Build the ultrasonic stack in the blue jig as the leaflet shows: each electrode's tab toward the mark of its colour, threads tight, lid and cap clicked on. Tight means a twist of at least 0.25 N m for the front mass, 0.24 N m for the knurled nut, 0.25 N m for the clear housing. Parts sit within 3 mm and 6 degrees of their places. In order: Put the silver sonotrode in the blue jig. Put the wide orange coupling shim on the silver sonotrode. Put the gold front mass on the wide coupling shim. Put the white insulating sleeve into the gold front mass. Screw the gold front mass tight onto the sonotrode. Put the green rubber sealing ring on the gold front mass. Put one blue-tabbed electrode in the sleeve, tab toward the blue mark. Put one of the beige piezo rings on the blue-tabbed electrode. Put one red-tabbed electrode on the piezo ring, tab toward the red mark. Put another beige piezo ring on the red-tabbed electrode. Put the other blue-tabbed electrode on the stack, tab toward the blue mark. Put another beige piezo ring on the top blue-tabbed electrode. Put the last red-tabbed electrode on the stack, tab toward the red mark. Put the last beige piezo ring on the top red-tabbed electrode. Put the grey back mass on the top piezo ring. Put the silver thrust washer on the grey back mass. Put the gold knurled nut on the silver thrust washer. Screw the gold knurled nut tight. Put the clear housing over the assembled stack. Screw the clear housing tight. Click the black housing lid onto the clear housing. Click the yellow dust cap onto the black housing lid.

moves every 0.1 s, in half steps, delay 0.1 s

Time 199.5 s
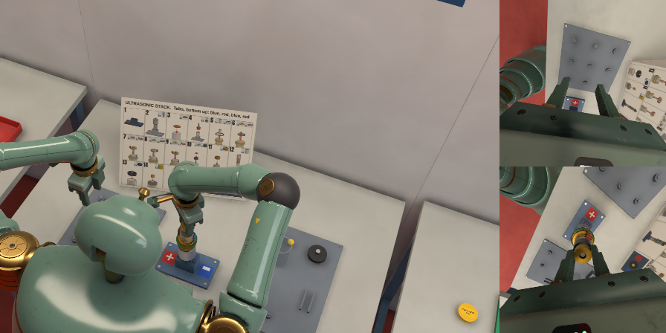C552 R483858470500600500454500589030e534766435 L415859492501600500535500594050e347805470

R500498498500500500514
R500498500500500500510
hold
hold
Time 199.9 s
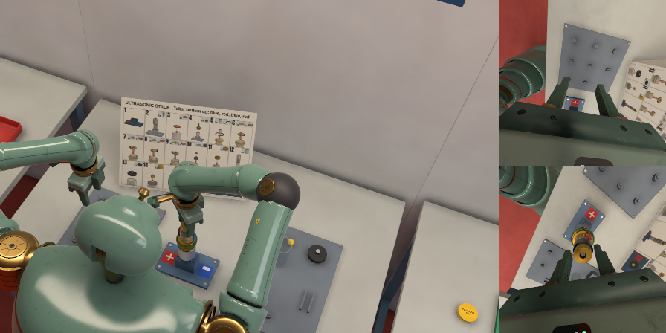C552 R483858470500600501454499589040e534766435 L415859492501600500535500594050e346805470

R500500498500484500500
R500500498500444500500
R500500498500408500500
R500500500500392500500
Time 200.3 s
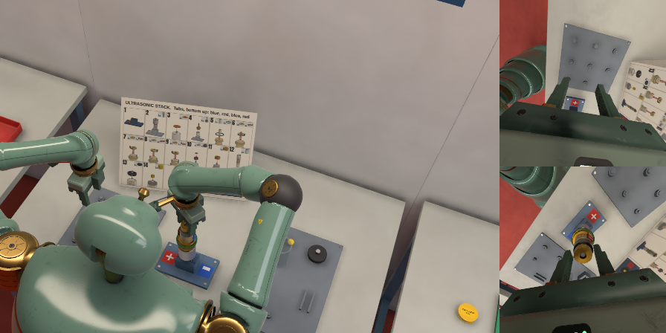C552 R483858470500600500433500574040e535768435 L415859492501600500535500594050e346805470

R500500500500392500500
R500498500500392500500
R500498498500392500500
R500500498502392500500
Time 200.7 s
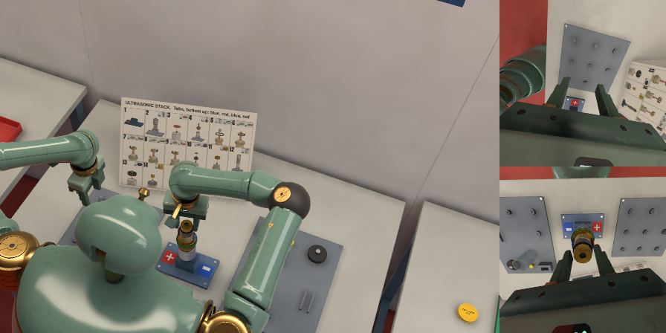C552 R483858470501600500400501505040e541777437 L415859492501600500535500594050e346805470

R498500498500392500500
R500500500500392500500
R500500500500392500500
R500500500500392500500
